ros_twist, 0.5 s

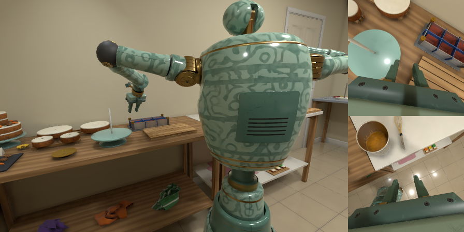R 408 -291 1185, 41 1 -91, 25 -96 10, 40. L 327 574 1038, 37 37 -85, 72 -70 0, 36. Base. Camera -660 264 1222, 97 5 -22, 5 -100 -3

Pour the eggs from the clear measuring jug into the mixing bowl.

right_twist: {linear: {x: 0.000, y: 0.000, z: 0.000}, angular: {x: 0.00, y: 0.00, z: 0.00}}
right_gripper: {position: 0.040}
left_twist: {linear: {x: -0.001, y: 0.001, z: 0.001}, angular: {x: 0.00, y: 0.00, z: 0.00}}
left_gripper: {position: 0.036}
cmd_vel: {linear: {x: 0.008, y: -0.232}, angular: {z: 0.445}}
